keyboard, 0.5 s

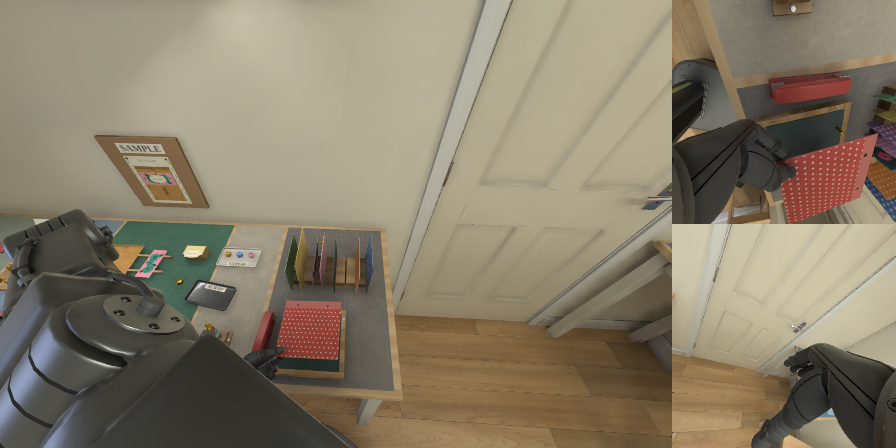R 527 195 -1, 0 100 0, 54 0 84, 81, tips 13 -10 103, 18 89 104, 3 90 105, -11 90 102, -24 88 86. L -131 648 206, 86 10 51, 6 -99 10, 0, tips 13 -35 103, 20 -42 106, 5 -43 105, -9 -36 47, -18 -35 43. Base. Head 33 46. Camera 738, 0 72 69, 100 0 0

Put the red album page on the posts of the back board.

L> f19 k2 j3
